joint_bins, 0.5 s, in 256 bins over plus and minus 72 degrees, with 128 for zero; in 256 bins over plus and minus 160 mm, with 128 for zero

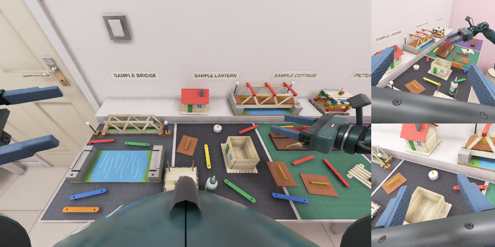R joints -25 47 35 135 -97 56 -21, 399 -299 215, 74 52 -42, 58 -82 1, 70. L joints -17 42 55 143 -51 68 -37, 278 228 363, 44 -89 -7, -89 -43 -12, 110. Torso joints 387. Base. Head 0 46. Camera 110 0 514, 69 0 -72, 0 -100 0

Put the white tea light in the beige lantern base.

189 142 57 117 85 150 179 162 128 128 128 128 128 128 128 255 128 128 128 128 128 128
